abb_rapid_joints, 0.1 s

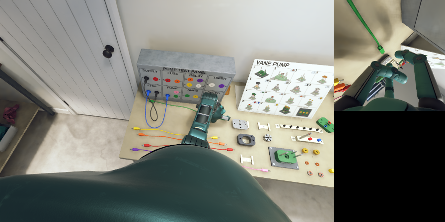R joints 4 26 59 -10 -81 48, 590 -144 896, 44 -63 -64, 44 -48 76, 35, tips 0 30 106, 20 12 152, -21 12 152. Torso joints 811. Base. Head 18 61. Camera 93 21 1688, 47 16 -87, 32 -95 0
MoveAbsJ [4.4,26.2,59.1,-9.8,-81.2,48.3], vmax, fine, tool0;
g_MoveTo 34.9;
Set_thumb [0.0,29.7,106.4];
Set_index [20.4,11.8,152.1];
Set_middle [-20.7,12.0,152.5];
Set_torso [811.0];
Set_base [0.0,0.0,0.0];
Set_head [18.4,60.5];

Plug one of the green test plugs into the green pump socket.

MoveAbsJ [3.2,28.3,55.7,-9.4,-79.8,58.2], vmax, fine, tool0;
g_MoveTo 34.5;
Set_thumb [0.0,29.5,106.9];
Set_index [20.5,11.8,152.1];
Set_middle [-20.5,12.0,152.0];
Set_base [0.1,0.0,0.0];
Set_head [18.3,60.5];
